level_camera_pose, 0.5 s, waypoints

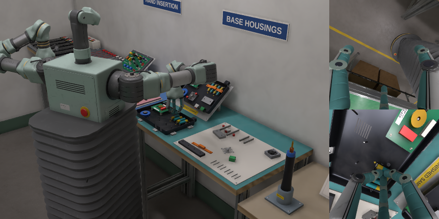R 38 880 1791, 0 100 0, 81 0 59, 3, tips 0 -12 146, 7 3 147, -9 3 147. L -609 670 1815, 0 100 0, 100 0 9, 142, tips 0 82 147, 71 -41 147, -71 -41 147. Base. Camera 1711, -1 44 90, 100 2 0
R509720698500600500581500559003t500500500i500500500m500500500 L348668704500600500600500509142t500500500i500500500m500500500 B500500500

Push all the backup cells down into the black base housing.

R510723698500600500581500559000t500507499i493496497m510497497
